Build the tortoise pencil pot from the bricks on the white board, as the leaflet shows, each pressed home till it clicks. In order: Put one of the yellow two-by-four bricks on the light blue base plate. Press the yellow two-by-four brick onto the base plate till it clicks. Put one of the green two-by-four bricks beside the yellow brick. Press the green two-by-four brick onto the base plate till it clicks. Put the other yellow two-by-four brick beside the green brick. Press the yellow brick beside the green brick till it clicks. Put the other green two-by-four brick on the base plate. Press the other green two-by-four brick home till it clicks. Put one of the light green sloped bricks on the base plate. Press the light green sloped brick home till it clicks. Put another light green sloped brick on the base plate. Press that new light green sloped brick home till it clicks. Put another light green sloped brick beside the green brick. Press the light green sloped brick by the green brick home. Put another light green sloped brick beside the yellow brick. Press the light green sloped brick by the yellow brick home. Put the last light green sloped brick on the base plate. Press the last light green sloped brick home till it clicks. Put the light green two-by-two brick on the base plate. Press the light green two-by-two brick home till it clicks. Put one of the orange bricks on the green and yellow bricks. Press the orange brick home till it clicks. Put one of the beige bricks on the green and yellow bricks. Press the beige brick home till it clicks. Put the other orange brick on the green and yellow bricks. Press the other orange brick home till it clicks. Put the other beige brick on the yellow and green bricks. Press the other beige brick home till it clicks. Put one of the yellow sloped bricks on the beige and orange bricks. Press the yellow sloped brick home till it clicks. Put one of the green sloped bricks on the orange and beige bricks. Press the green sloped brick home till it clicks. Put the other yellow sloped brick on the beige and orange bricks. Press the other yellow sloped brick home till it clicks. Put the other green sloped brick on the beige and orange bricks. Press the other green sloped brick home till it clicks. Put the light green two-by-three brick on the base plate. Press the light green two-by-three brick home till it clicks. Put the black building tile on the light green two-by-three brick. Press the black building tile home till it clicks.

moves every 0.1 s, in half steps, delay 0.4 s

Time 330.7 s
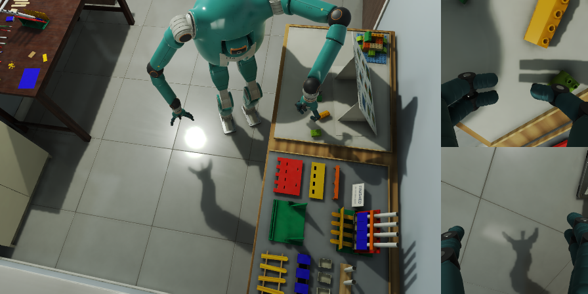C565 R386990524499600500596501528126t500425646i512574647m488574647e376859535 L573868453505600494564492424039t500529629i512472630m488473630e601774516

Lt500502501m500497502
Lt500500499
hold
hold
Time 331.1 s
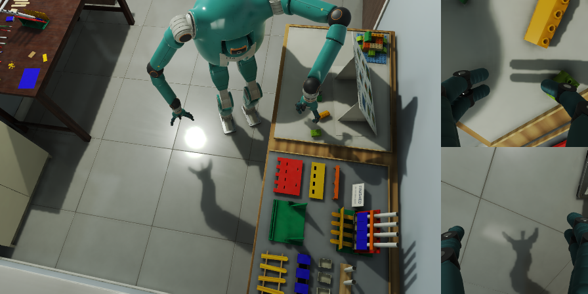C565 R386990524499600500596501528126t500425646i512574647m488574647e376859535 L573868453505600494564492424066t500543643i512460643m488460643e601774516

hold
hold
L502480500500500502500t500505502i500495502m500495502
L506458501502500502500
L527440504505500503500m500496501
